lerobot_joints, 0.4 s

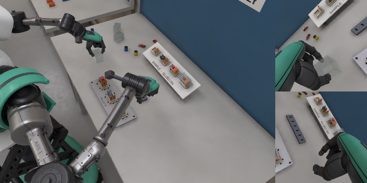R joints 91 112 -74 126 99 -60 -1, 378 -410 182, 0 0 -100, 96 26 0, 14, tips 15 26 124, 15 67 126, 7 44 74, -10 40 66, -21 39 59. L joints 76 30 -69 112 47 -83 51, 484 -19 122, 2 1 -100, -91 41 -1, 20, tips 18 -23 124, 18 -71 125, 6 -45 63, -10 -43 56, -22 -42 51. Torso joints 256. Base. Camera -35 -720 846, 49 40 -77, 65 -76 2
{"right_j1.pos": 90.7, "right_j2.pos": 112.3, "right_j3.pos": -74.2, "right_j4.pos": 125.5, "right_j5.pos": 98.9, "right_j6.pos": -60.2, "right_j7.pos": -1.4, "right_grip.pos": 15, "right_thumb_x.pos": 15.3, "right_thumb_y.pos": 26.4, "right_thumb_z.pos": 124.1, "right_index_x.pos": 14.9, "right_index_y.pos": 67.3, "right_index_z.pos": 125.6, "right_middle_x.pos": 6.6, "right_middle_y.pos": 43.6, "right_middle_z.pos": 74.3, "right_ring_x.pos": -9.9, "right_ring_y.pos": 39.9, "right_ring_z.pos": 66.0, "right_little_x.pos": -21.0, "right_little_y.pos": 39.0, "right_little_z.pos": 59.4, "left_j1.pos": 76.3, "left_j2.pos": 29.6, "left_j3.pos": -69.4, "left_j4.pos": 112.4, "left_j5.pos": 47.3, "left_j6.pos": -82.6, "left_j7.pos": 50.8, "left_grip.pos": 21, "left_thumb_x.pos": 18.2, "left_thumb_y.pos": -22.6, "left_thumb_z.pos": 124.2, "left_index_x.pos": 17.5, "left_index_y.pos": -71.2, "left_index_z.pos": 125.5, "left_middle_x.pos": 6.3, "left_middle_y.pos": -44.7, "left_middle_z.pos": 62.5, "left_ring_x.pos": -10.0, "left_ring_y.pos": -43.2, "left_ring_z.pos": 55.5, "left_little_x.pos": -21.8, "left_little_y.pos": -41.8, "left_little_z.pos": 50.8, "t1.pos": 256.3, "forward.pos": 0.0, "left.pos": 0.0, "turn_left.pos": 0.0}

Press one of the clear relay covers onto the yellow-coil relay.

{"right_j1.pos": 90.7, "right_j2.pos": 112.4, "right_j3.pos": -74.2, "right_j4.pos": 125.5, "right_j5.pos": 99.0, "right_j6.pos": -60.2, "right_j7.pos": -1.5, "right_grip.pos": 14, "right_thumb_x.pos": 15.5, "right_thumb_y.pos": 26.2, "right_thumb_z.pos": 124.1, "right_index_x.pos": 14.8, "right_index_y.pos": 67.0, "right_index_z.pos": 125.5, "right_middle_x.pos": 5.7, "right_middle_y.pos": 43.5, "right_middle_z.pos": 73.7, "right_ring_x.pos": -10.0, "right_ring_y.pos": 40.4, "right_ring_z.pos": 65.4, "right_little_x.pos": -20.6, "right_little_y.pos": 39.0, "right_little_z.pos": 59.5, "left_j1.pos": 78.9, "left_j2.pos": 12.1, "left_j3.pos": -72.9, "left_j4.pos": 111.0, "left_j5.pos": 41.0, "left_j6.pos": -96.7, "left_j7.pos": 67.6, "left_grip.pos": 5, "left_thumb_x.pos": 20.8, "left_thumb_y.pos": -50.8, "left_thumb_z.pos": 115.1, "left_index_x.pos": 19.5, "left_index_y.pos": -43.1, "left_index_z.pos": 116.1, "left_middle_x.pos": 6.3, "left_middle_y.pos": -44.7, "left_middle_z.pos": 62.4, "left_ring_x.pos": -10.1, "left_ring_y.pos": -43.5, "left_ring_z.pos": 55.3, "left_little_x.pos": -21.3, "left_little_y.pos": -41.4, "left_little_z.pos": 51.5, "t1.pos": 256.0, "forward.pos": 0.0, "left.pos": 0.0, "turn_left.pos": 0.0}
